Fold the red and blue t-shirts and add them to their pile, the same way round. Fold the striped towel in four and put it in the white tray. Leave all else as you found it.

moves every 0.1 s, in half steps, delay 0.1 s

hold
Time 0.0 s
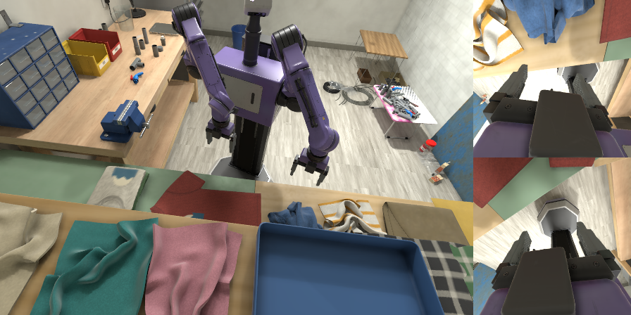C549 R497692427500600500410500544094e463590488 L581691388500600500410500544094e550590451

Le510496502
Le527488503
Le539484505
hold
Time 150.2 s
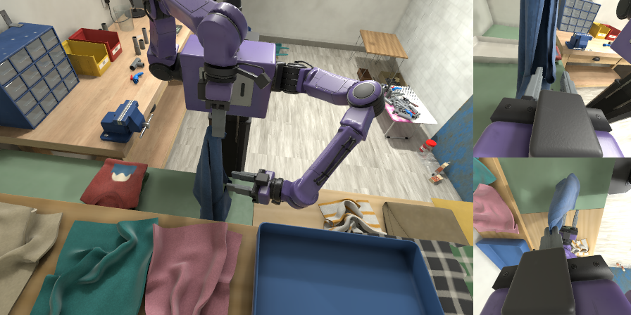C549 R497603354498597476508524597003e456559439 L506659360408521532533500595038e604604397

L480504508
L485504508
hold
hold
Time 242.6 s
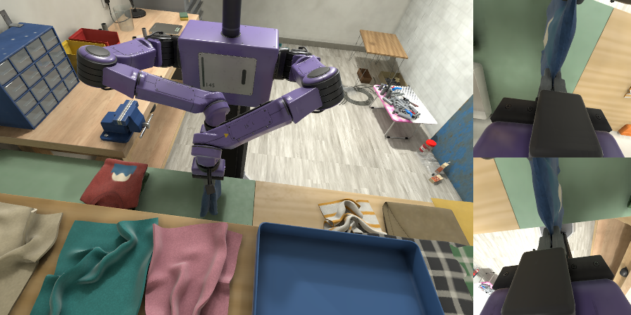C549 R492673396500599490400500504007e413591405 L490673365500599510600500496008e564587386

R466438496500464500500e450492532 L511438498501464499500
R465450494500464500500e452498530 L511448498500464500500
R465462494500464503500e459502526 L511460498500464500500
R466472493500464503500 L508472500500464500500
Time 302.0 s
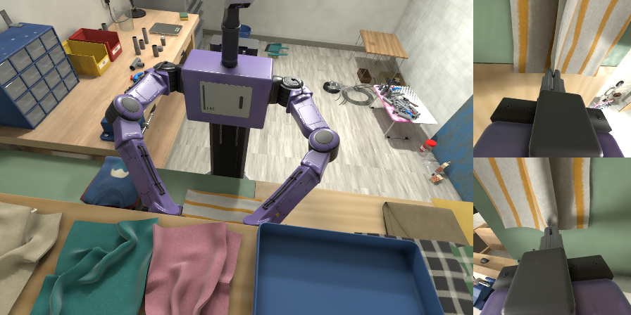C549 R461715348504595531489531406003e423628400 L529715339504595531511469594004e580639383

R497530481 L498532483
R498526486 L499526487
R499522490 L499522490
R499516493 L499516493
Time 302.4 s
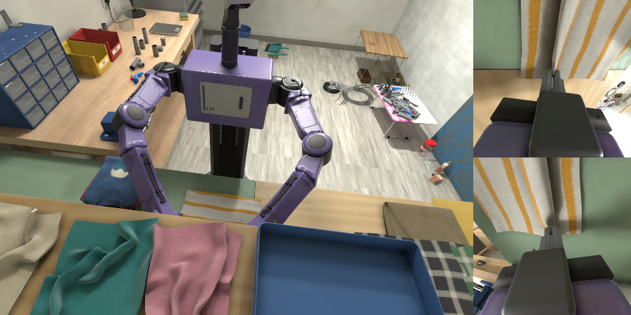C549 R460720345504595531489531406003e426634398 L528720336504595531511469594004e576643382

R500510494 L500510494
R500506497 L500506497
hold
hold
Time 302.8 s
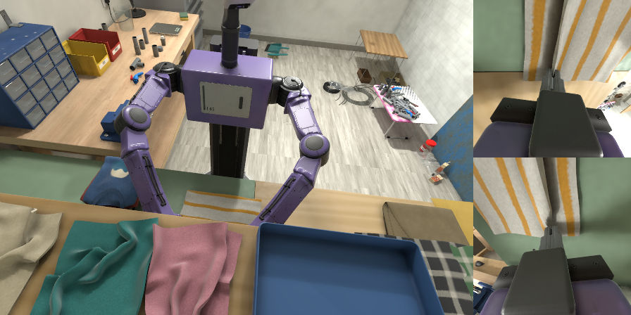C549 R461722344504595531489531406003e427636398 L528722335504595531511469594004e575645382

hold
R499496499500500500518 L500496500500500500517
R499492496499500501536 L500492497499500501535
R499488496 L502488496497498500500
R502488496496498501514 L500486497496500501518
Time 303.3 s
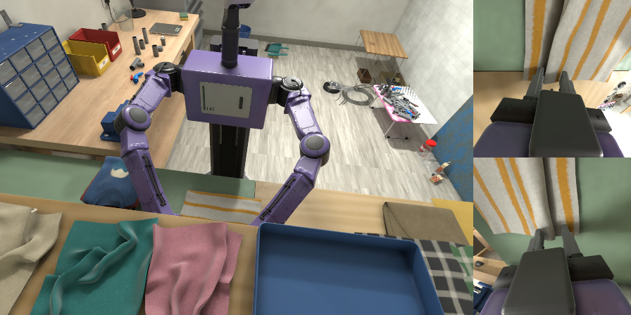C549 R460721344504595530488530405039e427636398 L528722335503595530511469595039e575645382

R500486497494498500500 L500486497494500500500
R500486497493500501512 L499486496493500501512
R500486497493500501500 L499488496493500501500
R500488497493500501500 L500488497493500501500
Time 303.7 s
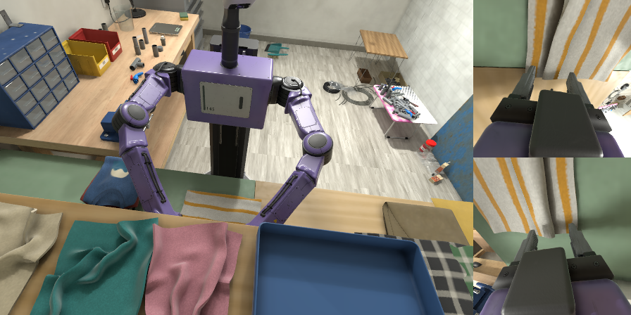C549 R460719343503596527489527404064e426633398 L528719334503596527511473596064e577642382

hold
hold
L500498500
hold
hold
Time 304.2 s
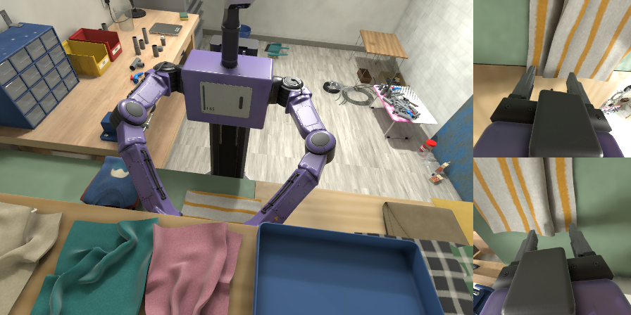C549 R460718343503597524489525404064e425631399 L528718334503597524511475596064e578641383

R501502507493500501500 L500502503493500501500
R501504516486500502500 L501506507487500501500
R500506524479500503500 L501510510477500502500
R502508528473500503500 L499512511473500503500
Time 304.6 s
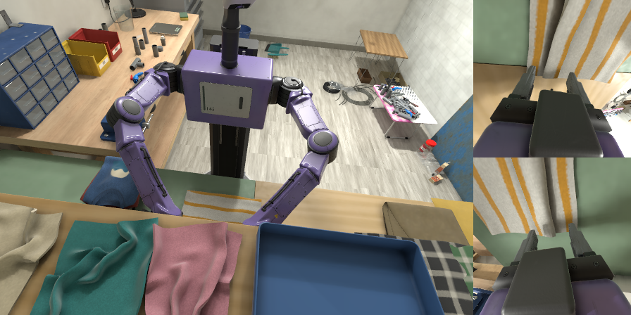C549 R460719345502598518489518402064e422628400 L528719335502598518511482598064e582640383

R502512523473500503500 L501514507473500503500
R502516514476500503500e483474511 L500516503476500503500e538504512
R501520504483500502500e485492508 L500518500483500502500
R501522501489500499500 L499520499489500502500
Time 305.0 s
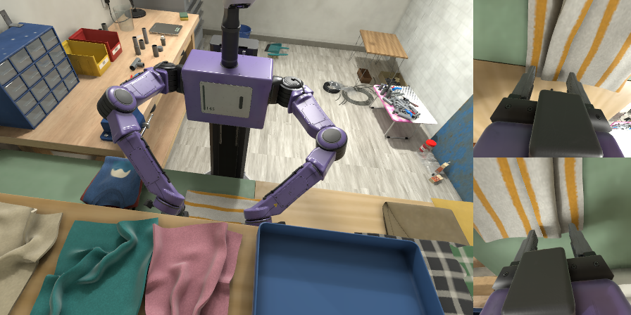C549 R461721348500600504488504401064e418623402 L528721336501600505511495599064e587639385

R501520501 L500518497
R500516500496500498500 L499514499496500501500
R499510496497500500500 L499508493
R499506490 L499504490
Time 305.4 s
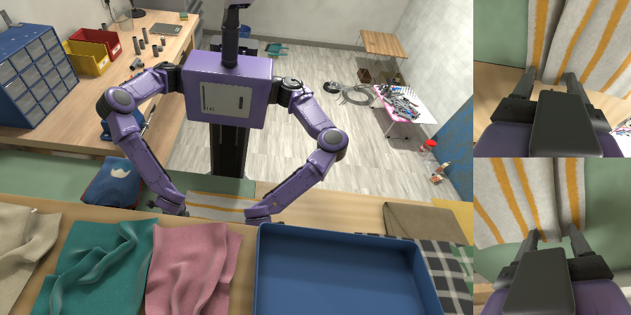C549 R461724348500600500488500401064e417623402 L528724335500600500511500599064e589641386

R498502483 L498502483
R497502476 L497502479
R496500474 L497500476
R496500474 L498500477
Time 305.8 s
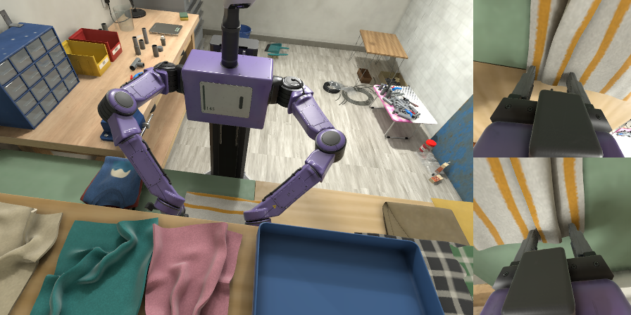C549 R460724344500600500488500401065e418625402 L528724332500600500511500599064e586642385

R497500476499500501500 L498500480
R498500477 L497500481497500500500
R498500477497500500500 L497500481
R498500477497500500500 L497500481
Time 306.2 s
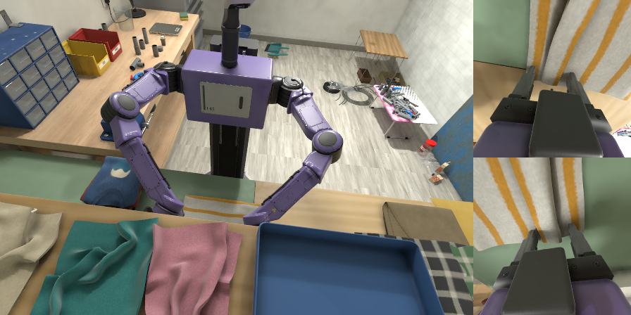C549 R460724340500600500488500401064e420627401 L527724328500600500511500599064e584642384

R497500479 L498500483497500500500
R497500481 L498500483
R498502486 L499500487
R498500489497500500500 L499500490499500501500
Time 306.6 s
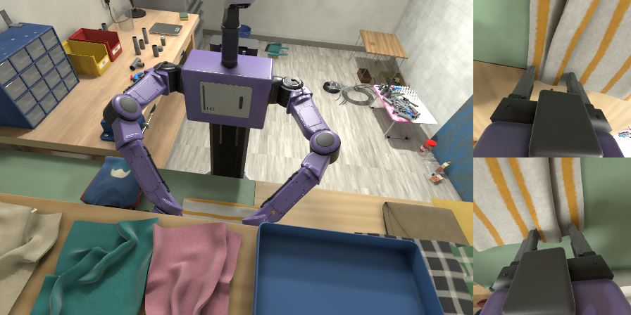C549 R460724337500600499489499401064e421628400 L527724326500600499511501599064e583642384

R499500493
hold
hold
R501502504501500501500 L501502504
R502502509 L502502509501500499500
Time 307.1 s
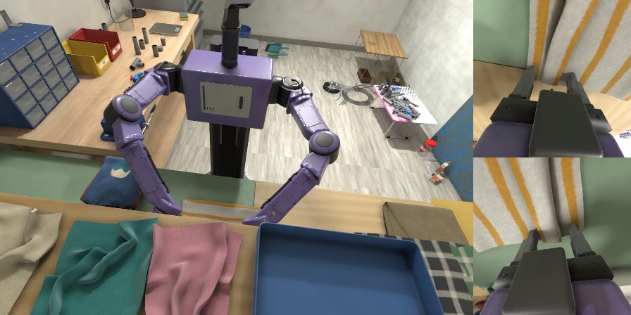C549 R459724336500600498489498401064e421629400 L527724325500600498512502599064e582643384

R504502516503500500500 L504502516
R503502521 L505502523503500500500
R502502526 L504502526e518500505
R503502527e486492505 L503502527e522502507
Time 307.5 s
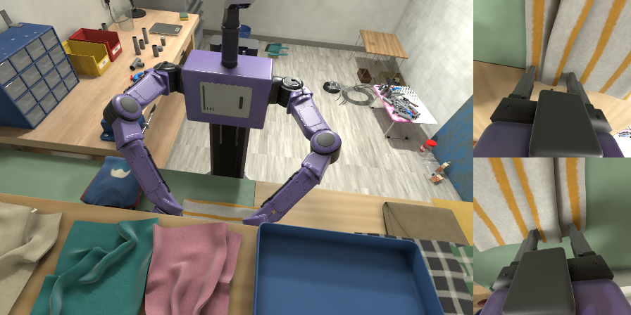C549 R460724339500600499489499401064e421627400 L528724328500600499512501599064e584642384

R504502526 L503502527
R504502526 L503502527
R503500524 L503500527
R502500526 L503500527
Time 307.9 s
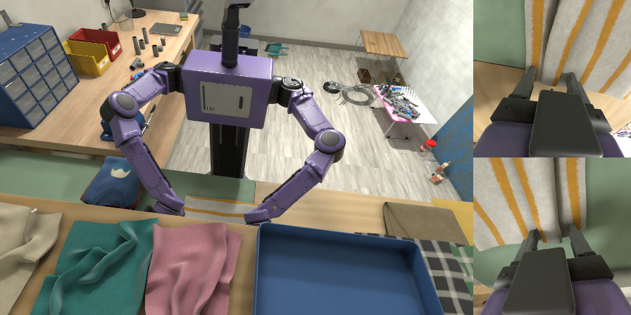C549 R460725343500600499489499401064e419626401 L528724332500600500511500599064e587642385

R503500527 L504500526
R503500527 L502502526
R503502527 L503502524
R503502527 L503502527
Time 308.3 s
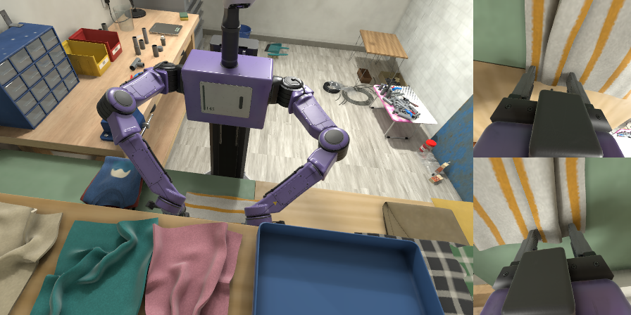C549 R461724347500600499489499401064e417623402 L529724336500600500511500599064e590641386

R503502527 L503500527
R503500527 L503500527
R503500524 L503500524e514500506
R503500521 L503502521e513502505
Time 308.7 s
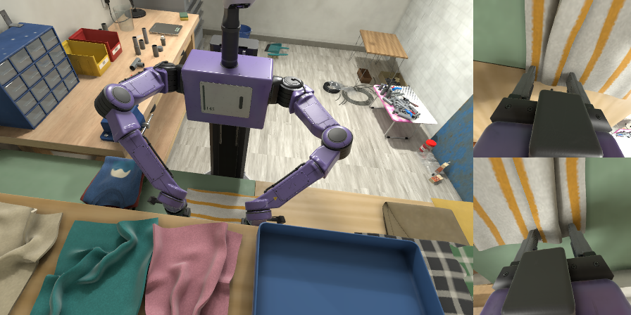C549 R461725352500600499488499401064e416620404 L529724341500600500511500599064e593639387

R503502519 L502502517e510504505
R502502514 L502502514
hold
hold
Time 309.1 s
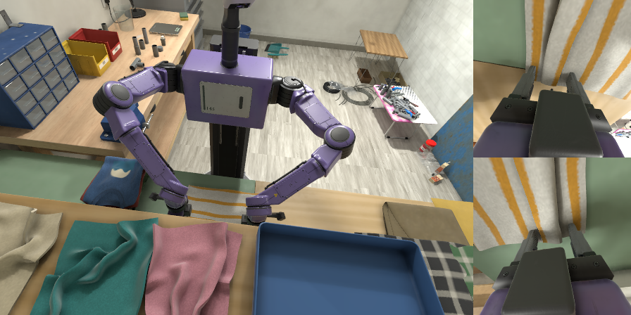C549 R462724355500600499488499401064e416619404 L529724344500600500511500599064e595640388

R500502503
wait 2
R500500500
L500498500
R500496500 L500496500
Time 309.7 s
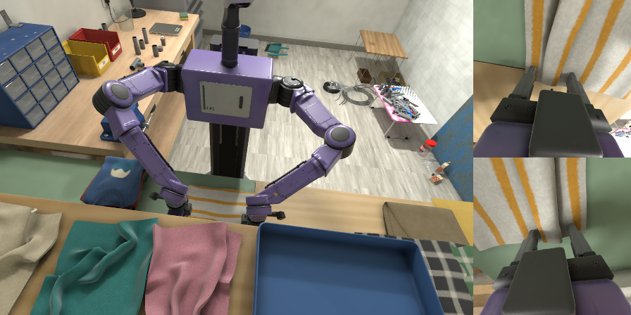C549 R462725356500600500488500401064e415619404 L529724345500600500511500599064e595640388

R500494500501500499500 L500494500
R500494500 L500492500
R500494500
R500496497 L499496496
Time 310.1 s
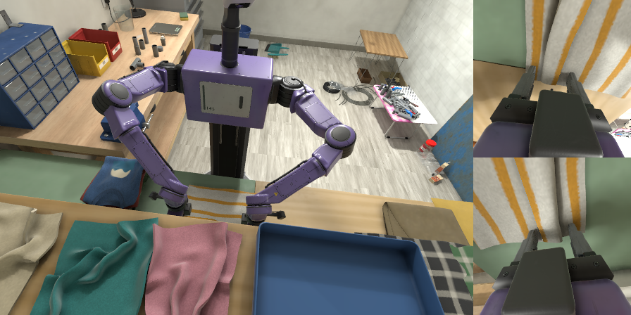C549 R462724356500600500489500401064e415619404 L529723345500600500511500599064e595639388

R499498493 L499498493
R499500487 L498498489
R498500483 L498500486
R498500480 L498500483
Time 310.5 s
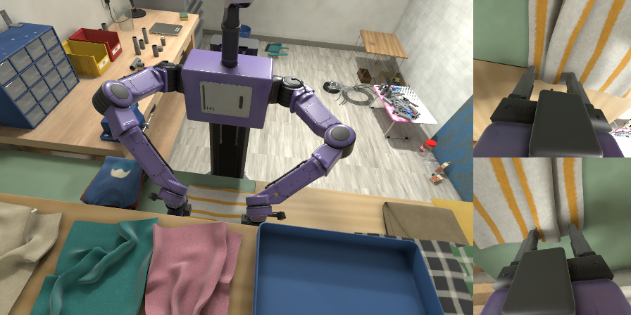C549 R462723354500600500488500401064e415619404 L529723343500600500511500599064e594639388

R497500479e503516494 L500500479
R496500474e505518493 L497500476
R496500471e503518494 L496500474
R496500469 L496500474
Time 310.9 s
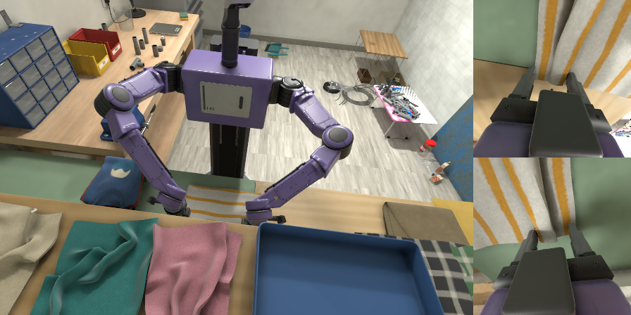C549 R461723350500600500488500401064e416622403 L529723339500600500512500599064e592640387

R497500473 L497498476
R498500477 L498498480
R499500484 L498498486
hold
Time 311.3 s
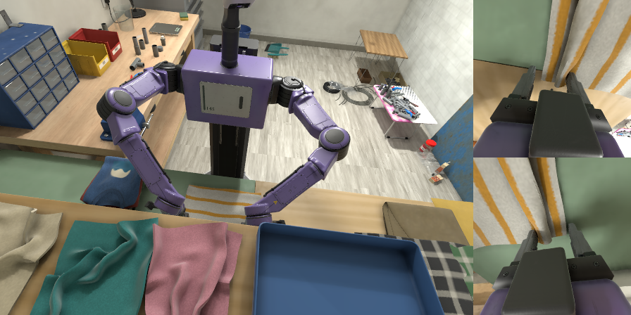C549 R461723346500600500488500401064e417624402 L528723336500600500512500599064e590640386

hold
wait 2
R499498496 L499500496
R498498491 L499500490
R498500486 L498500486
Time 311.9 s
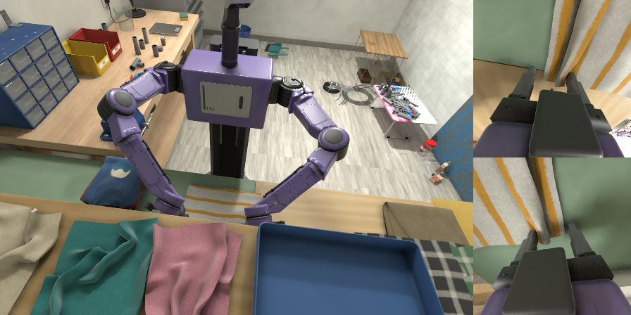C549 R461724345500600500488500401064e418624402 L528723335500600500511500599064e589640386

R498500480499500501500 L497500481
R498500477 L497500479
R497500479 L498500477
R497500479 L500500479
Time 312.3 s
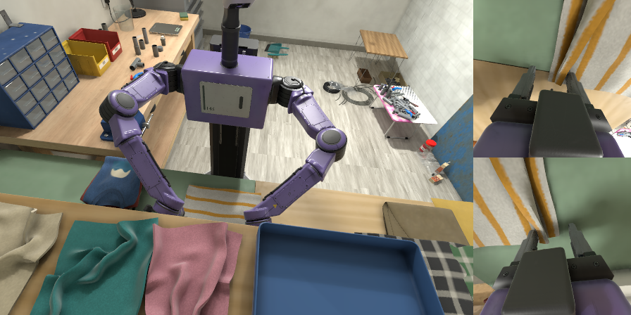C549 R460723341500600500488500401064e420626401 L528723331500600500511500599064e586641385

R497500479 L498500480497502500500
R497498479499500501500 L497500481
R497498479 L498500480e490508498
R497498479497502500500 L498500480e485510495
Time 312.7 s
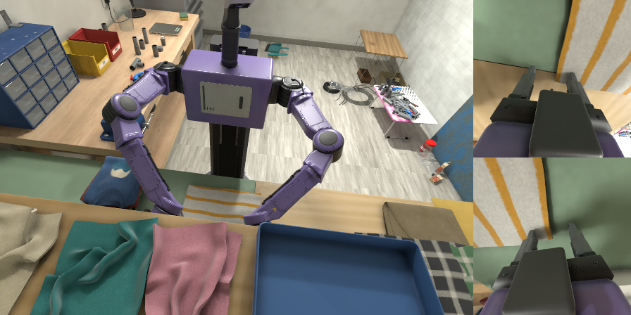C549 R460723338499600499489499401064e421628400 L528723328500600499512501599064e584641384

R497498479 L497500479e487512498
R498496477497500500500 L497498479497500500500
R498496477496500501500 L497496479496500501500
R498492477494500503500 L497492479494500500500
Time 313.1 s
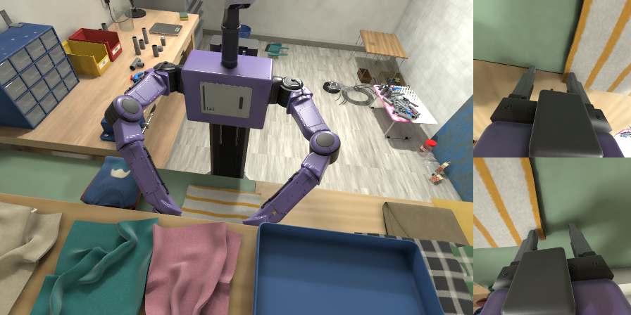C549 R459723334500600498488498401064e422629400 L527723325500600499512501599064e582643384

R497488481493500501500 L498488483493500501500
R498480489490500501500 L499480490490500501500
R499470499489500499500 L500472500489500502500
R502460509487500501500 L501462510489500502500
